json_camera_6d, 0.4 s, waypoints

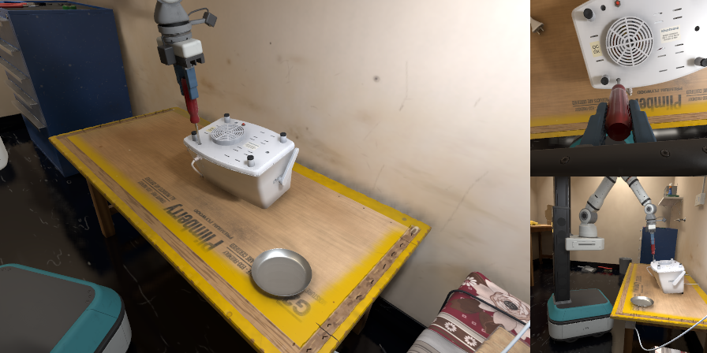R -182 -204 752, 6 78 62, 71 40 -58, 25. Base. Camera 528, 4 -85 -52
{"arm": {"position": [-0.182, -0.204, 0.752], "rotation": [0.705, -0.470, 0.531, 0.707, 0.404, -0.581], "gripper": 0.025}, "base": [0.000, 0.000, 0.000]}

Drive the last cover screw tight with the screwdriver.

{"arm": {"position": [-0.182, -0.204, 0.752], "rotation": [-0.108, -0.616, 0.780, 0.993, -0.103, 0.056], "gripper": 0.000}, "base": [0.000, 0.000, 0.000]}
